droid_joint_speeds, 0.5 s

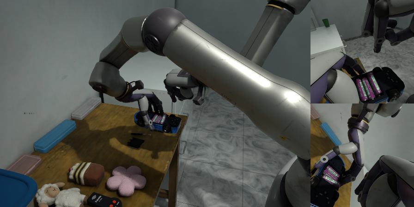R joints -48 55 114 -115 55 116, 504 152 219, 40 -30 -86, 88 40 27, 0, tips 23 48 88, 22 52 137, 5 36 99, -11 30 88. L joints 11 53 68 28 65 -72, 531 215 143, -38 -26 -89, -54 84 -1, 66, tips 17 -7 137, 26 -90 138, 5 -89 138, -15 -89 133. Camera -81 667 612, 71 -52 -47, -59 -81 0

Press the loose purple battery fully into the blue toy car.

[0.00, 0.00, 0.00, 0.00, 0.00, 0.00, 1.00, 0.000, 0.000, 0.000, 0.000, 0.000, 0.000, 0.000, 0.000, 0.000, 0.000, 0.000, 0.000, -0.07, -0.16, 0.20, 0.02, -0.04, 0.02, 0.51, 0.000, 0.000, 0.000, 0.000, 0.000, 0.000, 0.000, 0.000, 0.000, 0.000, 0.000, 0.000]
